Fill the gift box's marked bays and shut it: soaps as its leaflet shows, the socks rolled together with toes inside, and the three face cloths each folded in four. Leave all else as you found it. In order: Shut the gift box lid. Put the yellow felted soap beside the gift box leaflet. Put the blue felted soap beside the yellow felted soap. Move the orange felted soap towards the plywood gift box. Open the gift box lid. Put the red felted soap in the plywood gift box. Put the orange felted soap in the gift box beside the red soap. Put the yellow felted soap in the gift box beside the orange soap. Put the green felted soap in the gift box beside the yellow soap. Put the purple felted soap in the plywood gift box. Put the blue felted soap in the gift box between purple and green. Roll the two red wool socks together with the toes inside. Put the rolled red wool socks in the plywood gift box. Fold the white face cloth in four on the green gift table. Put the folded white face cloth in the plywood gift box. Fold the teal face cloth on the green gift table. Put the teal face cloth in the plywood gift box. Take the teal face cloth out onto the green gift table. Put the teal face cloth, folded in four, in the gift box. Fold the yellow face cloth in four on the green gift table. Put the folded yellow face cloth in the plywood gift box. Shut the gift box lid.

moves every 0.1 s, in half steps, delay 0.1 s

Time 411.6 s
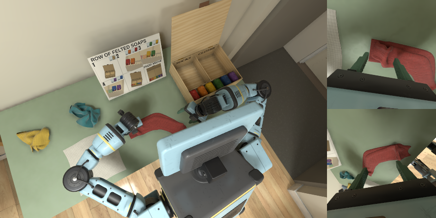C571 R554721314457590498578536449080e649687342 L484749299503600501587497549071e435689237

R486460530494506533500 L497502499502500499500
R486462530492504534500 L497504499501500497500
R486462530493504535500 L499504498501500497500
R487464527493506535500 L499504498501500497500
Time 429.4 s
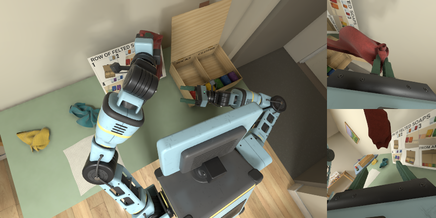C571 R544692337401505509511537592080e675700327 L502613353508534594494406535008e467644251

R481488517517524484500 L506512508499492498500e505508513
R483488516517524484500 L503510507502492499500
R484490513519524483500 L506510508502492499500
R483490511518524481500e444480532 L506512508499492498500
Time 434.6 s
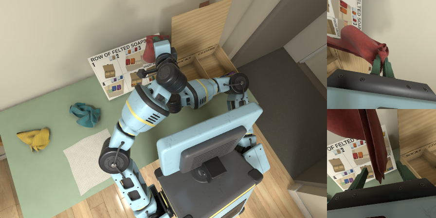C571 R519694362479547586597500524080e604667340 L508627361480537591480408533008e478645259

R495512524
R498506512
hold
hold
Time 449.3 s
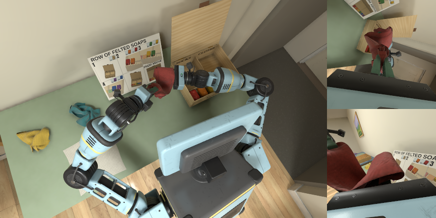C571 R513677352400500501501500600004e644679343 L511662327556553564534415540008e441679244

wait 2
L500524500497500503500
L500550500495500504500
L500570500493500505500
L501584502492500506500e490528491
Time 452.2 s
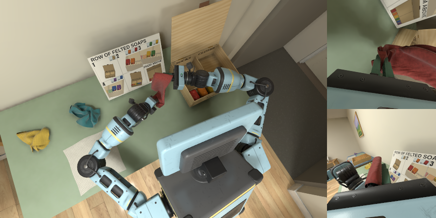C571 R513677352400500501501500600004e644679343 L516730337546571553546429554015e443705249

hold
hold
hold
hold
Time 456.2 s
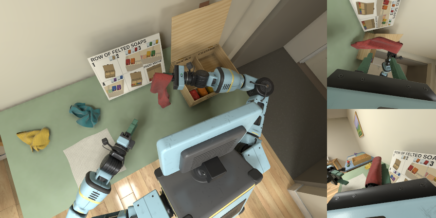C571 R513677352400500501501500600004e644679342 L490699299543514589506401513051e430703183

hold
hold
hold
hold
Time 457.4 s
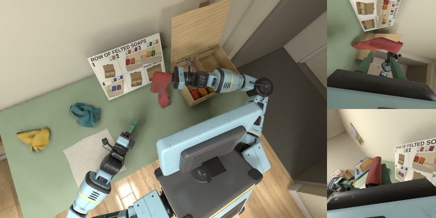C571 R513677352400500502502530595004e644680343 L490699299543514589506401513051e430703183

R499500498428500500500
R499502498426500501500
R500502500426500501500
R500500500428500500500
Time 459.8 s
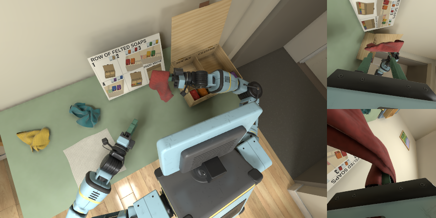C571 R513677352400500502498451413004e642697345 L490699299543514589506401513051e430702183

hold
hold
hold
hold
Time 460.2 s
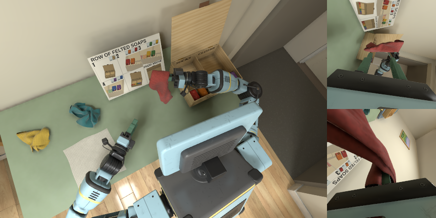C571 R513677352400500502499450413004e642697345 L490699299543514589506401513051e430702183

hold
hold
hold
hold
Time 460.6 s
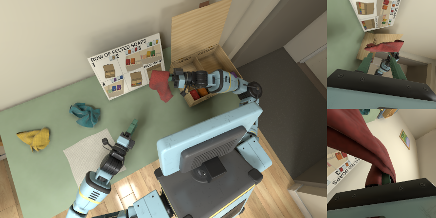C571 R513677352400500502499450413004e642697345 L490699299543514589506401513051e430702183

hold
hold
hold
hold
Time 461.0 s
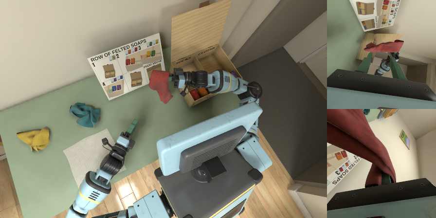C571 R513677352400500502499450413004e642697345 L490699299543514589506401513051e430702183

hold
hold
hold
hold
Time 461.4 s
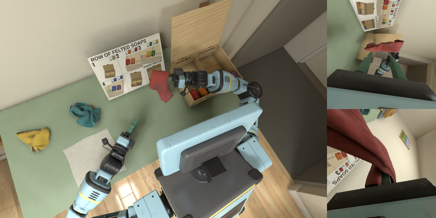C571 R513677352400500502499450413004e642697345 L490699299543514589506401513051e430702183

hold
hold
hold
hold
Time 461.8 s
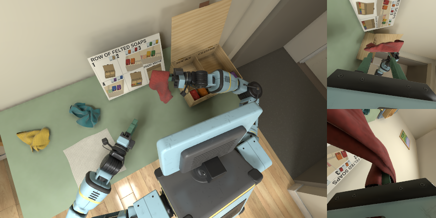C571 R513677352400500502499450413004e642697345 L490699299543514589506401513051e430702183

hold
hold
hold
hold
hold
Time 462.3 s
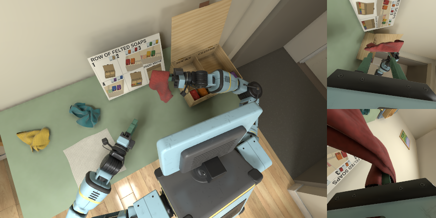C571 R513677352400500502499450413004e642697345 L490699299543514589506401513051e430702183

hold
hold
hold
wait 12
R498512496487500495500
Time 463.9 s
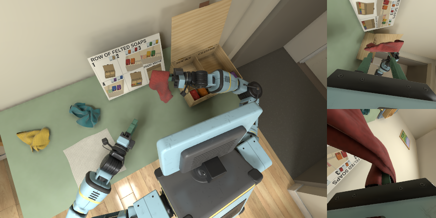C571 R513677352400500502499450413004e642697345 L490699299543514589506401513051e430702183

R500524494473500492500
R500528494468502492500
R500528494469502489500
R499526492469502489500
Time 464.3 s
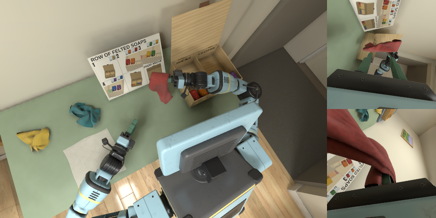C571 R512681351400505502496437423004e642698345 L490699299543514589506401513051e430702183

R499526492470502491500
R497526493470502491500
R497526493469502489500
R499526492469504489500
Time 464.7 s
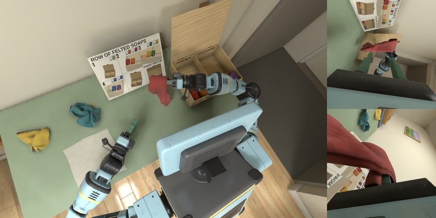C571 R512687349401512501490421439004e641700345 L490699299543514589506401513051e430702183

R499526492470506491500e500498500
R500526494470506491500
R501526493469504489500
R503528492469506489500
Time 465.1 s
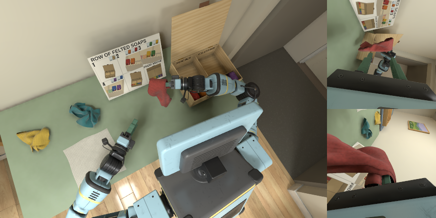C571 R512693348402519501482410460004e641700345 L490699299543514589506401513051e430702183

R505526491470506491500
R507528491469506489500
R505528491471508488500
R505526491472508490500
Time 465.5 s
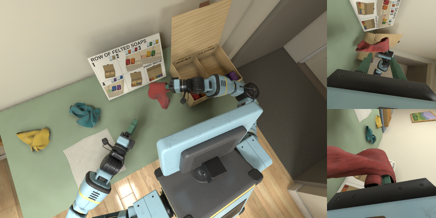C571 R512699346404527499474405483004e641702345 L490699299543514589506401513051e430702183

R505526491472508490500
R508526492471510488500
R507526491471510488500e500498500
R508528492472510490500e502500499
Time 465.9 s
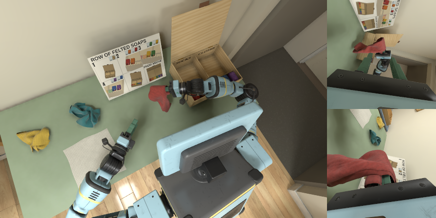C571 R514705344406534499466406506004e641703345 L490699299543514589506401513051e430702183

R507530495472512490500e506504500
R507524497472512490500
R506516500472512495500
R502508499472512496500
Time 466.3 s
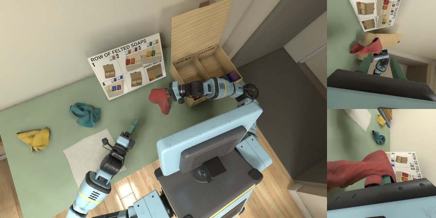C571 R515711343408540499461413529004e641704345 L490699299543514589506401513051e430702183

R500502500473512498500
R500498500471514499500
R500500500471514499500
R500500500471512499500
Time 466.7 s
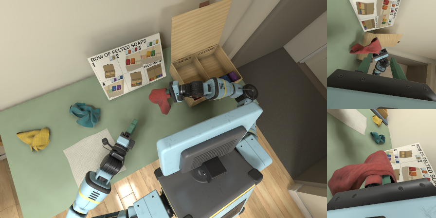C571 R515712343409541498464420548004e641705345 L490699299543514589506401513051e430702183

R500500500471512499500
R500500500471512499500
R499500498473514498500
R500500500473514498500e500498500
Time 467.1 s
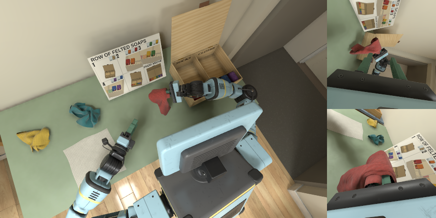C571 R516712343409541498470436570004e641706345 L490699299543514589506401513051e430702183

R500500500471512499500
R501500502471512499500
R500500500471512499500
R500498500473514498500
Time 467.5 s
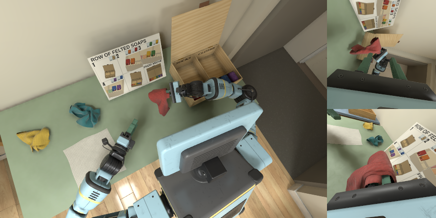C571 R516712343409541498477453585004e641707344 L490699299543514589506401513051e430702183

R500500500475512497500
R500500500485508500500
R500500500
R500500500498500501500
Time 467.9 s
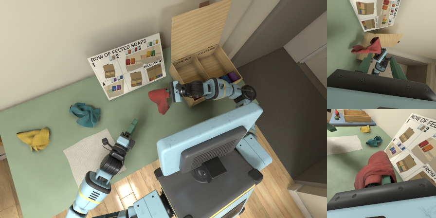C571 R515712343409541499484468594004e641708344 L490699299543514589506401513051e430702183

hold
hold
hold
hold
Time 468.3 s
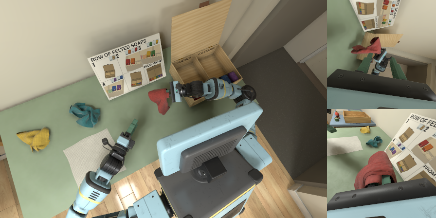C571 R515712343409541498484469594004e641708344 L490699299543514589506401513051e430702183

hold
hold
hold
hold
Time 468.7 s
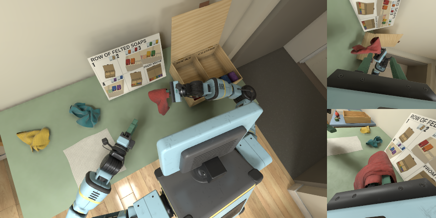C571 R515712343409541498484469594004e641708344 L490699299543514589506401513051e430702183

hold
hold
hold
hold
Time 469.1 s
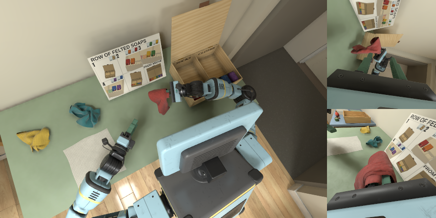C571 R515712343409541498484469594004e641708344 L490699299543514589506401513051e430702183

hold
hold
hold
hold
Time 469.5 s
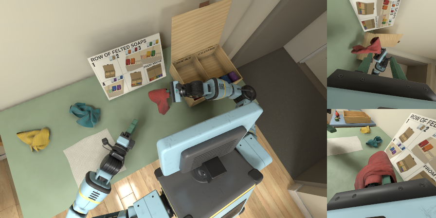C571 R515712343409541498484469594004e641708344 L490699299543514589506401513051e430702183

Re503486501
Re505476502
hold
hold
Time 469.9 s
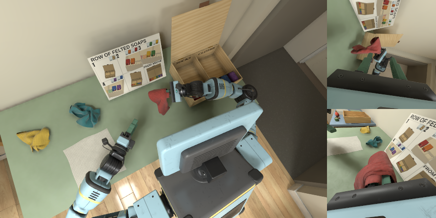C571 R515712343409540498485469594004e641705345 L490699299543514589506401513051e430702183

hold
hold
hold
hold
hold
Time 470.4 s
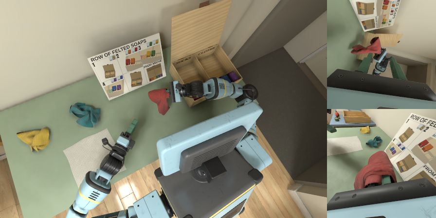C571 R515712343409541498484469594004e641705345 L490699299543514589506401513051e430702183

hold
hold
R500500500515492500500
R500500500530486500500
R500500500522490501500
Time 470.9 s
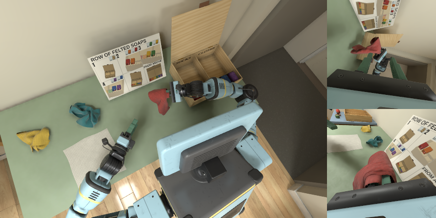C571 R515712343409541498481461590004e641705345 L490699299543514589506401513051e430702183

hold
hold
hold
hold
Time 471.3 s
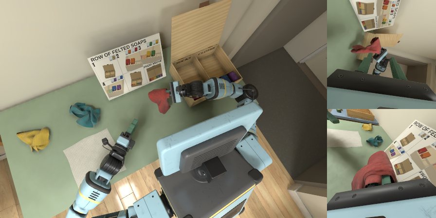C571 R515712343409541498478455587004e642705345 L490699299543514589506401513051e430702183

hold
hold
hold
Re498490501
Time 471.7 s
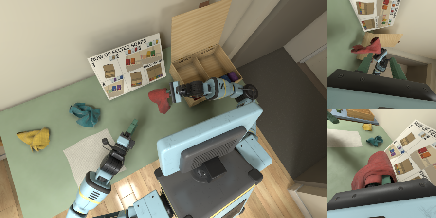C571 R515712343409541498478456587004e642705345 L490699299543514589506401513051e430702183

Re507472501
Re503456501
Re504450500
Re502450499
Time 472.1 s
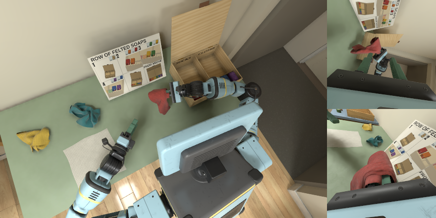C571 R515712342409540498478455587004e642699345 L490699299543514589506401513051e430702183

R501498502e501446497
Re501448497
Re498450494
Re495448493
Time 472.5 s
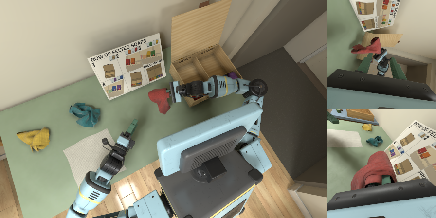C571 R515712343409540498478455587004e643688344 L490699299543514589506401513051e430702183

Re492450492
R501500502e492448490
Re491446489
R500500500502502499500e488446488
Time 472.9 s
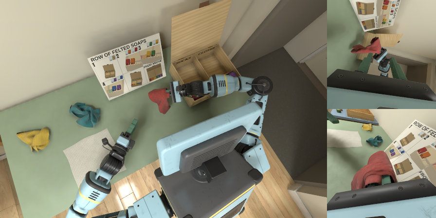C571 R515712343409540498478456587004e642677343 L490699299543514589506401513051e430702183

R500500500e486450487
Re491464489
hold
R502500499
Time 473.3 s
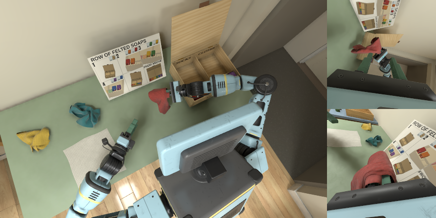C571 R515712343409541499479455587004e639666340 L490699299543514589506401513051e430702183

hold
R500500500
hold
hold
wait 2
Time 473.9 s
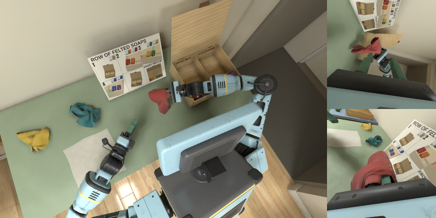C571 R515712343409541499479455587004e639666340 L490699299543514589506401513051e430702183

hold
hold
R494484492498496510500
R487470486492496516500e505518507
R492478490470506511500e497496497
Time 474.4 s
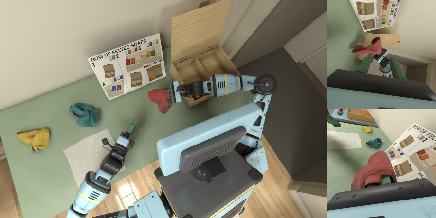C571 R515710341407536497479455587004e639667340 L490699299543514589506401513051e430702183

R497492499444518502500e494484492
R500498500436524497500
R500500500433524496500
R499502498432524494500
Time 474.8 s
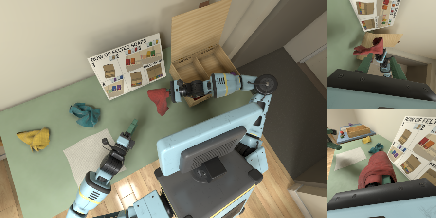C571 R514708341406533495491487599004e639666340 L490699299543514589506401513051e430702183

R499500498432524494500
R499500498433524496500
R500500500433524496500
R502500499433524496500
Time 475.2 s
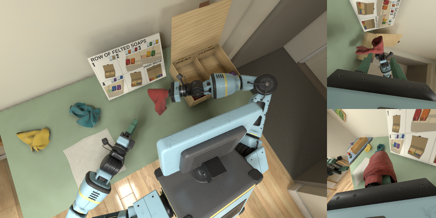C571 R514708341406533495511544589004e639666340 L490699299543514589506401513051e430702183

R500500500433524496500
R500500500433524496500
R500500500433524496500
R500498500433524496500
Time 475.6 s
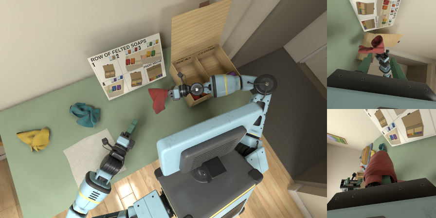C571 R514708341406533495526581553004e639666340 L490699299543514589506401513051e430702183

R500498500433524496500
R500500500433526496500
R500500500438524496500
R500500500460514497500
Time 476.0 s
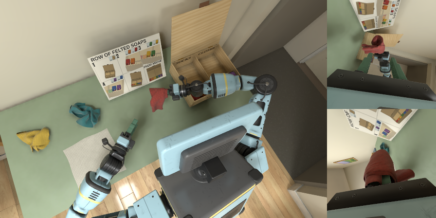C571 R514708341406533496533594501004e639667340 L490699299543514589506401513051e430702183

hold
hold
hold
hold
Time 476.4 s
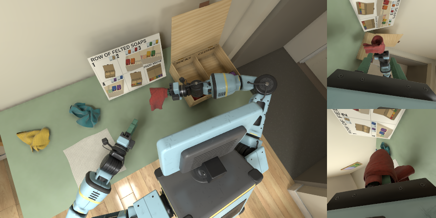C571 R514708341406533495533594489004e639667340 L490699299543514589506401513051e430702183

hold
hold
hold
hold
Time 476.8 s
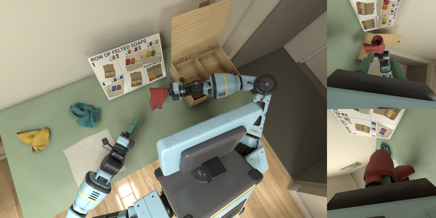C571 R514708341406533495533594489004e639667340 L490699299543514589506401513051e430702183

hold
hold
hold
hold
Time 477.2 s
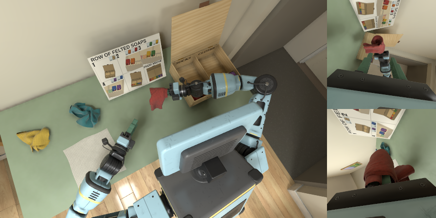C571 R514708341406533495533594489004e639667340 L490699299543514589506401513051e430702183

hold
hold
hold
hold
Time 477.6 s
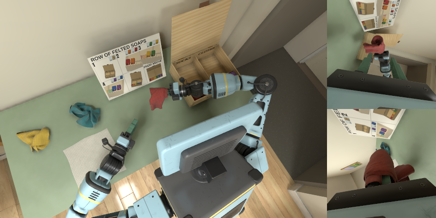C571 R514708341406533495533594489004e639667340 L490699299543514589506401513051e430702183

hold
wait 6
R472516505490504496500 L497508503492500497540
R446534510482506493500 L493518509482498494540
R436540507479506491500 L485526515475496493540
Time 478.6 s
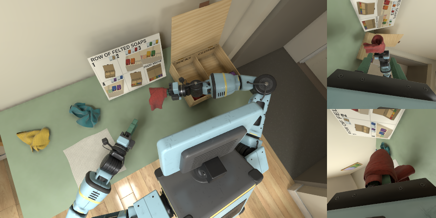C571 R512709341406534495534593486004e636667341 L490699299543516589505401515052e430702183

R439540504480506493500 L483530516470496491530
R445538499482506494500 L487530514468498490500
R450538495484506494500 L487530514467498488500
R455538491485504495500 L485530515468498490500
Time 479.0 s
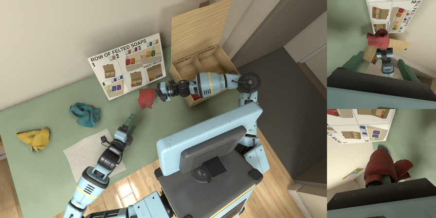C571 R498718342408538494538588471004e621670343 L487706303543532585498407536096e429703189

R460538487487502495500 L485530515468496490500
R468536485487502495500 L487530514468496490500
R476536484488502497500 L486530513468498490500
R484536483488502497500 L486530513468498490500
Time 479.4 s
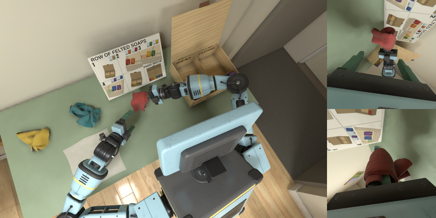C571 R489726340409541491541582461004e610674344 L484712306544549575490419558096e428704197

R491532484490500498500 L488528514470496491500
R496520491495500498500 L492516508481498495500
hold
hold
